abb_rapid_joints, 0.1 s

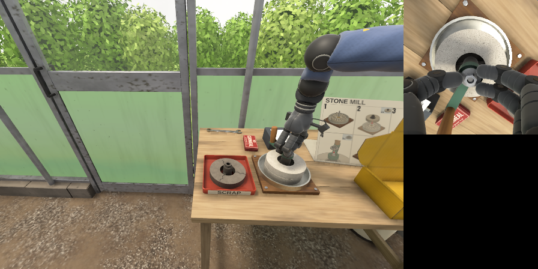R joints 127 44 -118 115 -79 23 25, 688 -273 925, 0 0 -100, -65 76 0, 19, tips 0 -23 158, 15 17 159, -15 19 160. Torso joints 495. Base. Head 7 32. Camera 144 5 1332, 84 10 -54, 12 -99 0
MoveAbsJ [127.4,44.3,-118.5,114.6,-78.7,22.7,25.1], vmax, fine, tool0;
g_MoveTo 19.1;
Set_thumb [0.0,-23.4,158.4];
Set_index [15.2,17.4,159.4];
Set_middle [-15.2,18.8,159.5];
Set_torso [494.9];
Set_base [0.0,0.0,0.0];
Set_head [6.9,32.4];

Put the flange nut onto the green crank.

MoveAbsJ [126.6,44.5,-117.5,114.5,-79.5,22.6,48.5], vmax, fine, tool0;
g_MoveTo 15.9;
Set_thumb [0.0,-21.9,157.6];
Set_index [15.2,15.9,158.3];
Set_middle [-15.2,18.3,158.8];
